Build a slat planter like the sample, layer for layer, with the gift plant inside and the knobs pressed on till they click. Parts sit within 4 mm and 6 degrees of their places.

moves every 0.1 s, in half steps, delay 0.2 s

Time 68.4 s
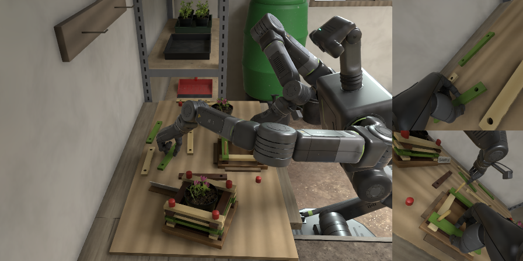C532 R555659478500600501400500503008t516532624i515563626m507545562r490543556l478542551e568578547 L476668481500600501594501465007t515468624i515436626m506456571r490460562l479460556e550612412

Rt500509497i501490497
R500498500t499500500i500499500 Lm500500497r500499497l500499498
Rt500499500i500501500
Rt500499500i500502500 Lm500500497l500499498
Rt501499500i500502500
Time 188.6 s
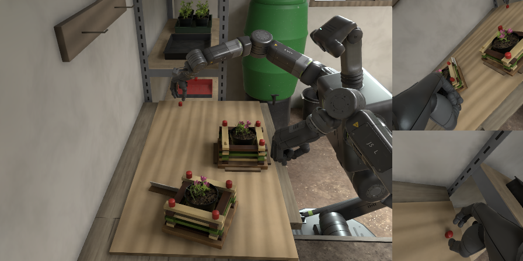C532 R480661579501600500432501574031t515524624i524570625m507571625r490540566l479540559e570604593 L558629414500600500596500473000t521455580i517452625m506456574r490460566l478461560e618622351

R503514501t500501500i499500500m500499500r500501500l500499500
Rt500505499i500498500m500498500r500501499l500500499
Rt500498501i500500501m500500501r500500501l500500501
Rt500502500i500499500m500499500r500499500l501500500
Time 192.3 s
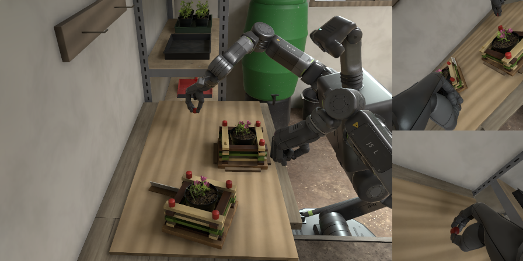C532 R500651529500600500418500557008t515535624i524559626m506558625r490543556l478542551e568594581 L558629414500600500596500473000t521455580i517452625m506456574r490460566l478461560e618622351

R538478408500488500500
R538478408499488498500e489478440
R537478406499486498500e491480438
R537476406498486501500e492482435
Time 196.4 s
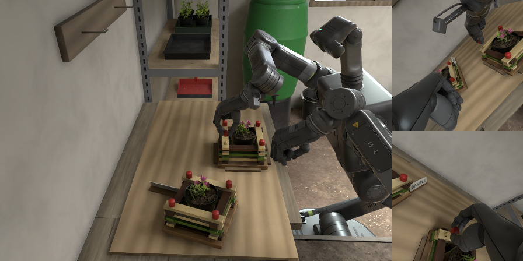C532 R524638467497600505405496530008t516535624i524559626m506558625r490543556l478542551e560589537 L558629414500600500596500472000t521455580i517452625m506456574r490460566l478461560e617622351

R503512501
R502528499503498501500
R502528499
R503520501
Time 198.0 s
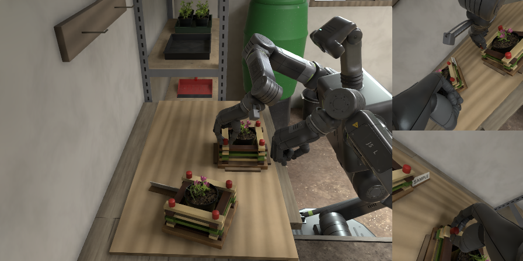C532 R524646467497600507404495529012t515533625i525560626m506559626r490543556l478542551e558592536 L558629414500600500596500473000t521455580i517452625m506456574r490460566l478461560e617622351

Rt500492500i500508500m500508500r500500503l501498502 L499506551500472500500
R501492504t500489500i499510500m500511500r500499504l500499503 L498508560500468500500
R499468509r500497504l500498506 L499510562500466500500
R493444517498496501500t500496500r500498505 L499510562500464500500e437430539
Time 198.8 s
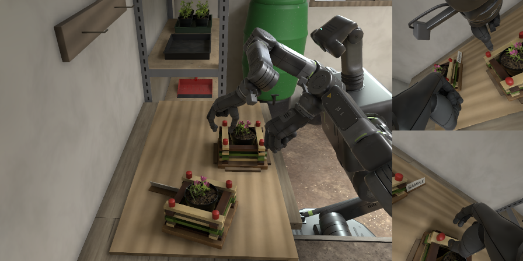C532 R520635473497600505403496524035t515522625i524572626m506572626r490540564l478540558e560589541 L557633435500600500599500514000t521455580i517452625m506456574r490460566l478461560e597602361

R451460583497480499500l500500501 L497510563500464500500
R453462582497480499500 L498510560500464500500
R451462583497478499500 L499510562502464499500e454450593
R451462583497478499500 L498510560500466500500
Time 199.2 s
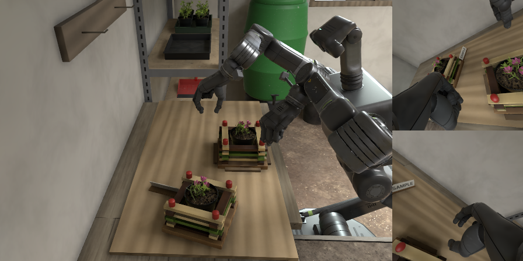C532 R509627490498600503400497510035t515522625i524572626m506572626r490540566l478539559e561589559 L555635448500600500592500540000t521455580i517452625m506456574r490460566l478461560e583588377

R452460585498480501500 L498508560501466502500
R452462585500480500500 L500508553501470502500
R451462583499480498500 L500514536500480500500
R451462579499480498500 L500518517502488499500
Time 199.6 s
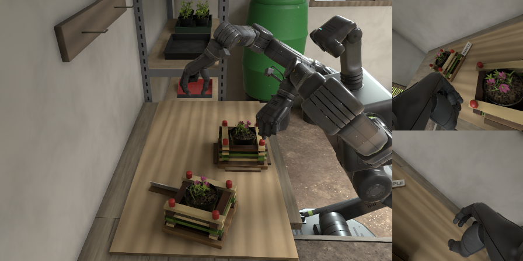C532 R498619508498600501400498494035t515522625i524572626m506572626r490540566l478539559e564592573 L554638461500600500579500562000t521455580i517452625m506456574r490460566l478461560e573578397

R459468565499482498500 L502516506
R469474551500486500500 L502512499
R485484529500492500500 L502510499
R497494510 L504516501
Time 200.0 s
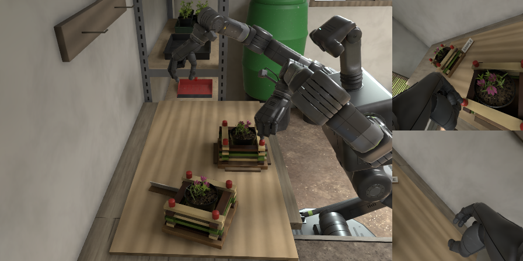C532 R488612524500600500402500480035t515522625i524572626m506572626r490540566l478539559e565595578 L554641465500600501573500568000t521455580i517452625m506456574r490460566l478461560e570577406

L506520500
L506522500
L506528500i500497501
L506532500
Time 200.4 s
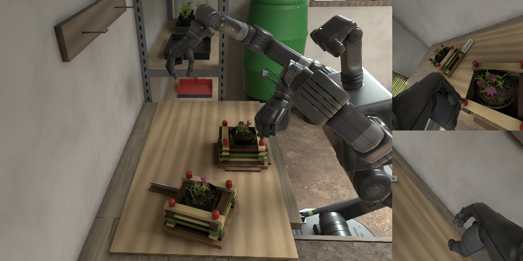C532 R487611526500600500403500478035t515522625i524572626m506572626r490540566l478539559e565595578 L554642465498600501573501568000t521455580i518454624m506456574r490460566l478461560e569577406

L507532502
L507532502498502494500
Li499496501
hold
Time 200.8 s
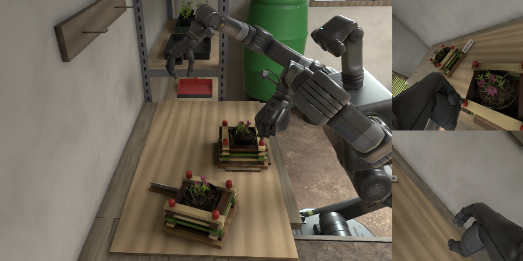C532 R487611526500600500402500478035t515522625i524572626m506572626r490540566l478539559e565595578 L554642465497600501573501568000t521456580i518455624m506456574r490460566l478461560e569578406

hold
Li499497501
R501494497 Li499496501
R503494497
Li499495502
R502496499
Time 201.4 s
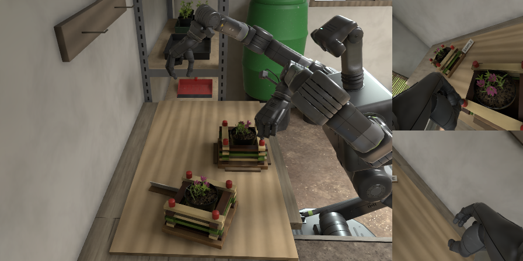C532 R486611526500600500402500478035t515522625i524572626m506572626r490540566l478539559e565595577 L554642465498600501573501568000t521456580i518456623m506456574r490460566l478461560e569578406

Li499494502
R500496500 Li498492502
L507520502
L506498500
L502482499499504496500
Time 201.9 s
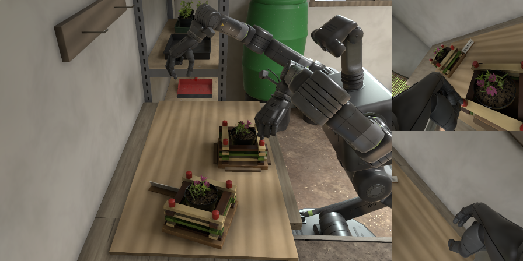C532 R487611526500600500402500478035t515522625i524572626m506572626r490540566l478539559e565595577 L554642465497600501573501568000t521456580i518455624m506456574r490460566l478461560e569578406

L493470498499506498500i499492502
L477472500500514500500i500499500
L456486503500524500500i500501500
L441498502500530500500e493524475
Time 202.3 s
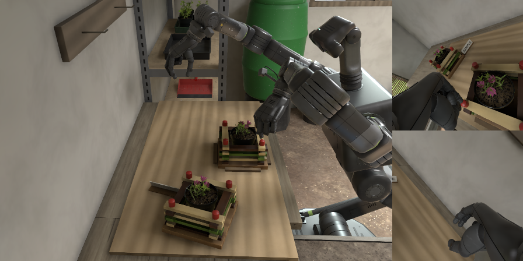C532 R486611526500600500402500478035t515522625i524572626m506572626r490540566l478539559e565595578 L553639466500600500575500566000t521456580i517451625m506456574r490460566l478461560e570577405

L435504502500532500500e491528474
L435502502500532500500e491528474
L436500504501534502500
L439502502501532502500
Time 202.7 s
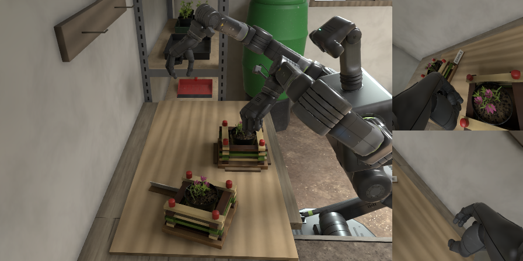C532 R486611526500600500402500478035t515522625i524572626m506572626r490540566l478539559e565595578 L541638466501600500587499550000t521456580i517452625m506456574r490460566l478461560e569582400

L444502503501530502500
L455506503503524501500
L473514501503514501500
L491518499500506500500
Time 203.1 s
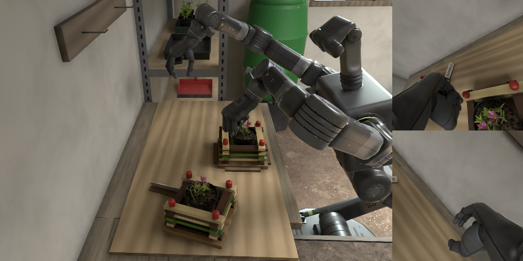C532 R486610526500600500402500478035t515522625i524572626m506572626r490540566l478539559e565595578 L528638467501600500596500528000t521456580i517452625m506456574r490460566l478461560e567588396

L500514500
L503512501
L504512501
L504518501
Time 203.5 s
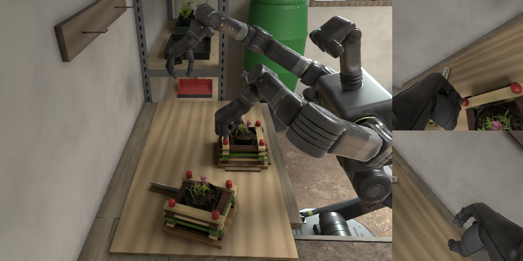C532 R486610526500600500402500478035t515522625i524572626m506572626r490540566l478539559e565595578 L524641467501600500598499521000t521456580i517452625m506456574r490460566l478461560e566591394

L504522501
L506526500
L507532502
L509534501
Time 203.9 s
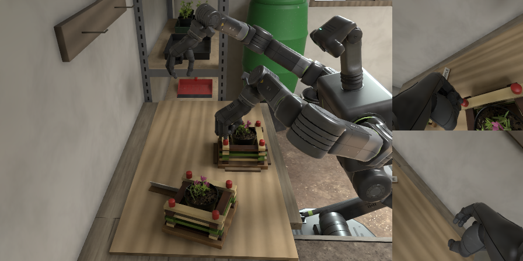C532 R487610526500600500402500478035t515522625i524572626m506572626r490540566l478539559e565595578 L524642467499600501598501522000t521456580i517453624m506456574r490460566l478461560e566591394

Le494506506
hold
Li500498501
hold
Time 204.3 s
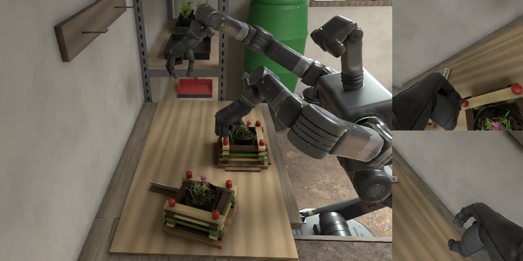C532 R487611526500600500402500478035t515522625i524572626m506572626r490540566l478539559e565595577 L524642467498600501598502522000t521456580i517453624m506456574r490460566l478461560e566591394

L509520501i499497501
L510496503
L509484514i500497501
L508480533
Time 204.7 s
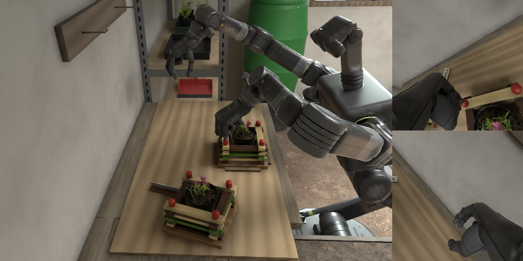C532 R486611526500600500402500478035t515522625i524572626m506572626r490540566l478539559e565595577 L524642467498600501598501522000t521456580i517453624m506456574r490460566l478461560e566591394

L509482561i500501500
L507490587e476478583
L506496600e477480597
L506498600e480488598
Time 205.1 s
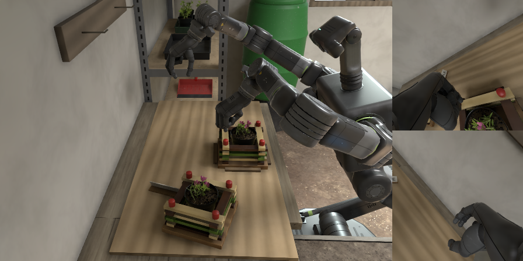C532 R487610526500600500402500478035t515522625i524572626m506572626r490540566l478539559e565595578 L525639476500600500598499522000t521455580i517451625m506456574r490460566l478461560e564588401

L505502579
L506510547
L505516520
L501514504
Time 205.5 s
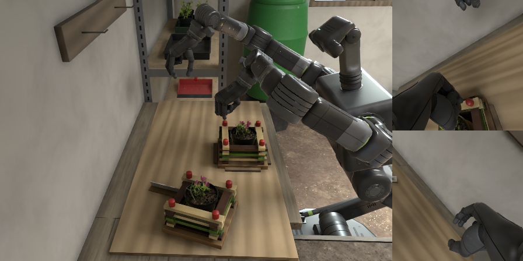C532 R486611526500600500402500478035t515522625i524572626m506572626r490540566l478539559e565595578 L525639494501600500598499522000t521455580i517452625m506456574r490460566l478461560e559585420

L502512499
L504512499i500501500
L504518499500500500500
L506522498
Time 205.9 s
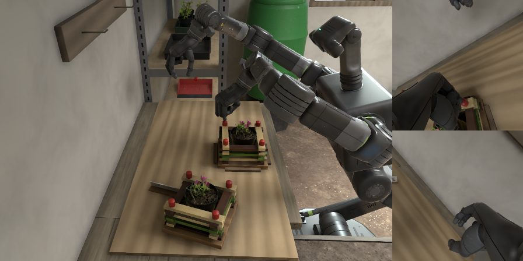C532 R487610526500600500402500478035t515522625i524572626m506572626r490540566l478539559e565595578 L526642497500600501598500522000t521455580i517452624m506456574r490460566l478461560e558586423

L506526498i500498501
L508530497
L508530497
L508532497i499496501
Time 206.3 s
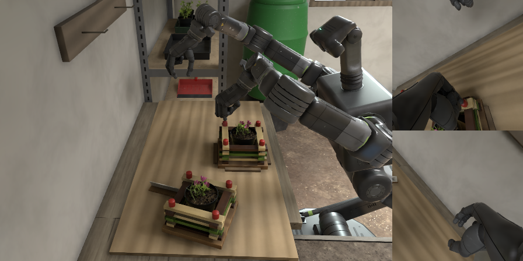C532 R487611526500600500402500478035t515522625i524572626m506572626r490540566l478539559e565595578 L526642497499600501597501522000t521456580i518455624m506456574r490460566l478461560e558587423

hold
Li499495502
hold
L510518499i499494502
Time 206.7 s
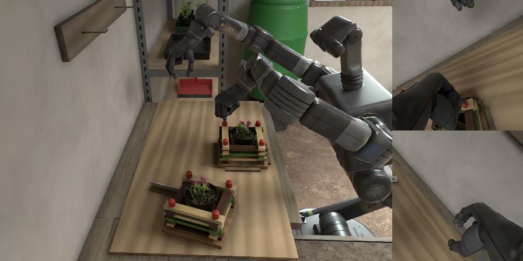C532 R486611526500600500402500478035t515522625i524572626m506572626r490540566l478539559e565595577 L525642497498600502597502522000t521456580i518455623m506456574r490460566l478461560e558587423

L510498499
L512482498497498497500i499494502
L518470496499494498500i499494502e513478502
L532470495500488500500i500501500
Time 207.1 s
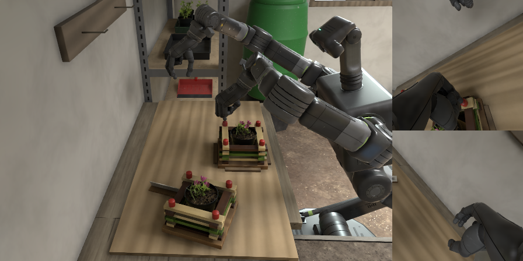C532 R486611526500600500402500478035t515522625i524572626m506572626r490540566l478539559e565595577 L526642497500600501598500522000t521455580i517452624m506456574r490460566l478461560e558587423

L549484495500478500500i501504499
L560498496500470500500
L564502494500468500500
L566502494498468501500e521470531
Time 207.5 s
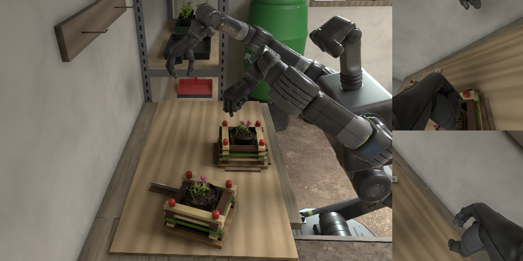C532 R487610526500600500402500478035t515522625i524572626m506572626r490540566l478539559e565595578 L534637497500600501594500534000t521455580i517451625m506456574r490460566l478461560e561582425

L566502494499466498500e533458533
L564500494500468500500e530464532
L559500494500470500500e520480527
L545506495499478498500e510492522
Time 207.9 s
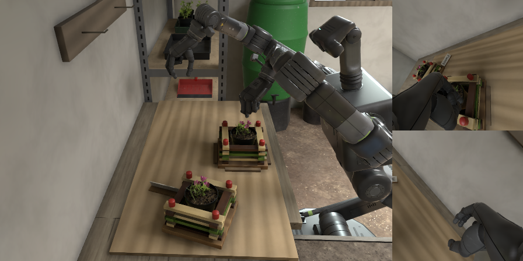C532 R486610526500600500402500478035t515522625i524572626m506572626r490540566l478539559e565595578 L548638496500600501583500556000t521455580i517452625m506456574r490460566l478461560e566575432

L526514495499486498500
L513516495
L508516497
L504514499
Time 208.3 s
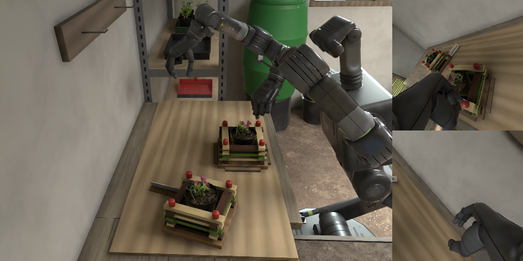C532 R486611526500600500402500478035t515522625i524572626m506572626r490540566l478539559e565595577 L556640495500600500574500567000t521455580i517452625m506456574r490460566l478461560e569572436

L502512499
L503514501
L505518502i500502499
L505524502
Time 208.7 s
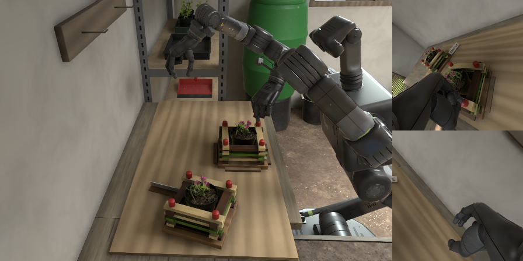C532 R486610526500600500402500478035t515522625i524572626m506572626r490540566l478539559e565595578 L556642495499600500574500568000t521455580i517451625m506456574r490460566l478461560e568573437

L507528502
L508530504i501505498
hold
hold
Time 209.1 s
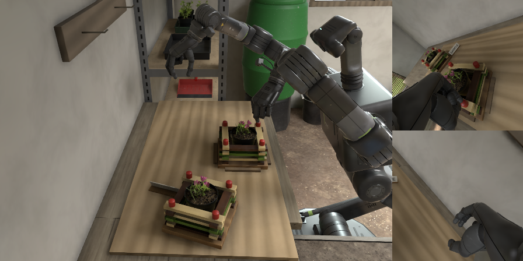C532 R487611526500600500402500478035t515522625i524572626m506572626r490540566l478539559e565595577 L556642495498600500573501568000t521455580i517450625m506456574r490460566l478461560e568573437

L508508506
L508486506
L507466502501498497500
L501450496502492499500i500504499
L485450482500476500500i500501500
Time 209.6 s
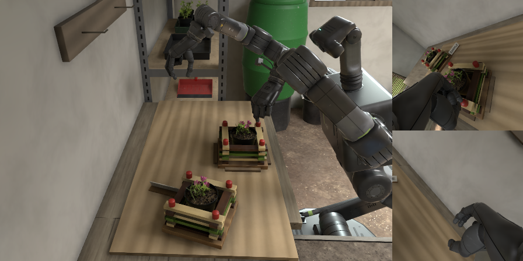C532 R486611526501600500402501478035t515522625i524572626m506572626r490540566l478539559e565595577 L556642495499600500574501568000t521455580i517450625m506456574r490460566l478461560e568573438

L470456468500458500500i500499501e514486491
L459470462500446500500i500498501e522478496
L456478460500442500500e517484500
L456482458500440500500e503498501
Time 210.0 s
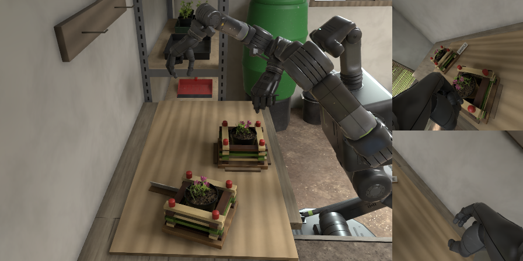C532 R487610526500600500402500478035t515522625i524572626m506572626r490540566l478539559e565595578 L554633493500600500564500577000t521455580i518455624m506456574r490460566l478461560e571570436

L458488460500442500500e492508501
L467500467500454500500e496504506
L479512478501468502500e503496509
L492508488499484503500e505496509
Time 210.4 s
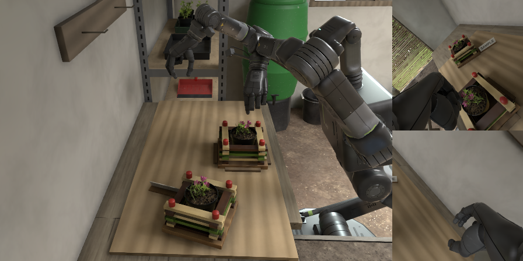C532 R486611526500600500402500478035t515522625i524572626m506572626r490540566l478539559e565595578 L543628484500600500521499598000t521455580i518453624m506456574r490460566l478461560e573568435

L498502494e500500506
L501500497500500500500
hold
Li499499500
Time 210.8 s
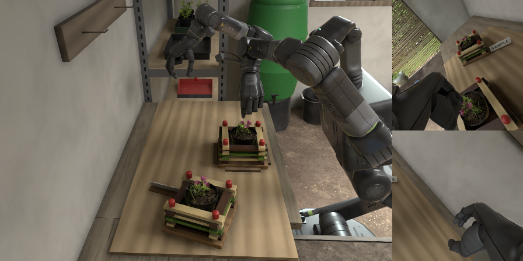C532 R487611526500600500402500478035t515522625i524572626m506572626r490540566l478539559e565595578 L540630481500600500506500600000t521455580i518453624m506456574r490460566l478461560e574568437

Lt500500508i499491502m500500504r500500501
Lt498509530i499472505m499495523r500501513l500502505
Lt495533542i500454502m498473543r499489540l500500526
Lt495551532i503454497m498448543r498460552l497475546
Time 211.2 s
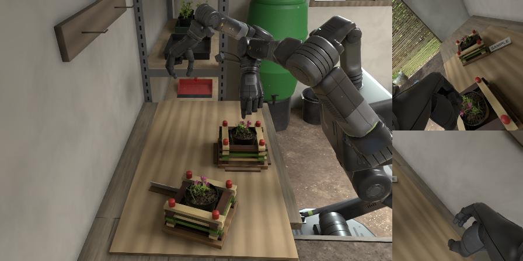C532 R486611526500600500402500478035t515522625i524572626m506572626r490540566l478539559e565595578 L540630481500600500506500600000t521455586i517447626m506457577r490460567l478461560e574568437

Lt496545513i504470495m499446525r498435537l493445539
Lt499527500i504487497m500464507r499452514l494437513
Li502496499m500484500r500472499l498463497
Lr500490498l501486495
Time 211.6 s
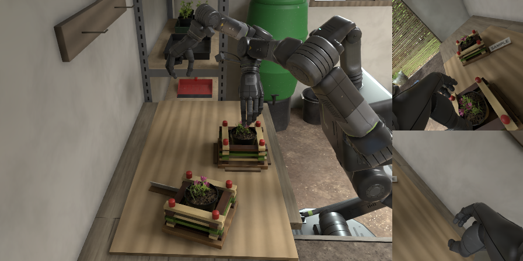C532 R486611526500600500402500478035t515522625i524572626m506572626r490540566l478539559e565595578 L540630481500600500506500600092t515506625i520396625m504403626r488410624l473423610e574568437

L501502497r500494499l501494497
L501522497l500496498
L501544497
L502560499
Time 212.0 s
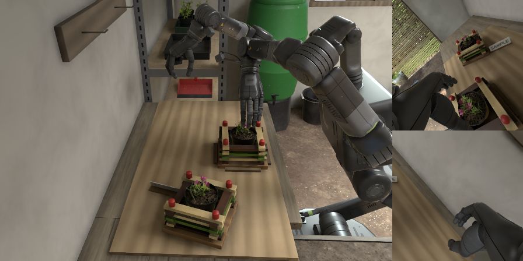C532 R486611526500600500402500478035t515522625i524572626m506572626r490540566l478539559e565595578 L540631481500600500506500600096t515512623i521394624m504394626r488393621l473398603e574568437

L502564499
L501556497
L503542497
L503522497
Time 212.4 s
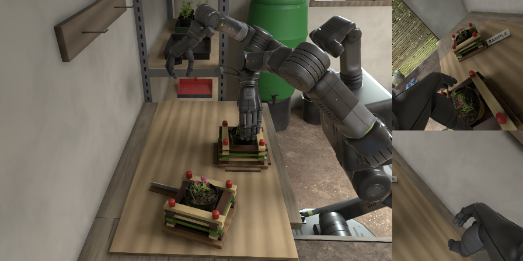C532 R486611526500600500402500478035t515522625i524572626m506572626r490540566l478539559e565595578 L540644481500600500506500600096t516512623i521394624m504393626r488393621l472395602e570572437

hold
L502498499
hold
hold
hold
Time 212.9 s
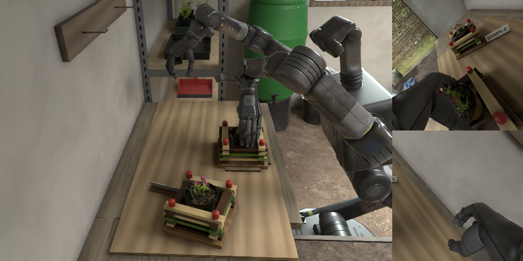C532 R486611526500600500402500478035t515522625i524572626m506572626r490540566l478539559e565595578 L540648481500600500506500600096t516512623i521394624m504393626r488393621l472395602e568574438

L501498496
L500498494
hold
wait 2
Lt499495501i500505501m500505499r500505500l500503502
